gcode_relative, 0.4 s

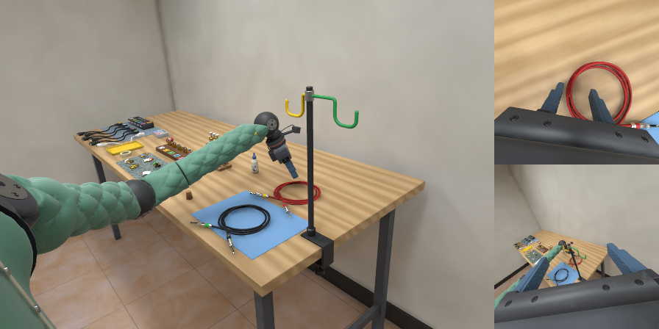R 604 14 627, 58 78 -22, 80 -59 0, 110. L 907 645 59, 37 -20 -91, -47 -88 0, 48. Camera 228 -291 576, 43 82 -38, 87 -49 -8

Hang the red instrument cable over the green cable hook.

T2 G91 G1 X4.2 Y0.3 Z-9.0
